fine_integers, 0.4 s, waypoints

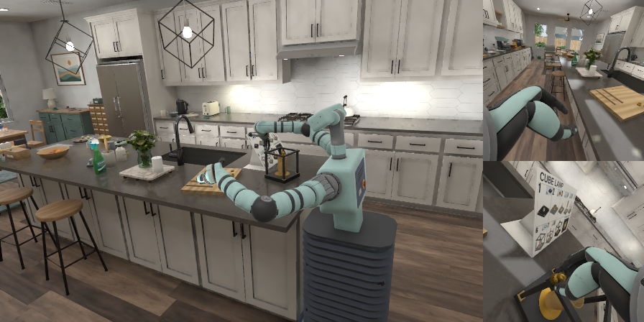R 593 -408 202, 1 0 -100, 2 -100 0, 9, tips 8 29 103, 20 52 105, 5 50 104. L 562 301 250, 18 -75 -64, -97 -23 0, 13, tips 13 -21 104, 13 -58 106, 6 -37 62. Base. Camera -251 1393 786, 47 -82 -31, -87 -48 -6
59283,-40789,20167,31383,327,131,893,822,2922,10322,2038,5189,10496,459,4961,10384,56175,30055,25003,19203,-15263,8976,1340,1272,-2139,10440,1316,-5789,10591,558,-3689,6231,0,0,0

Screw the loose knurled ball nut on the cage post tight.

59253,-40871,20171,31389,327,117,791,770,2886,10340,2062,5318,10495,445,5067,10395,56157,29992,25019,19112,-15360,8951,1310,1307,-2073,10440,1351,-5704,10593,556,-3700,6233,7,-92,0
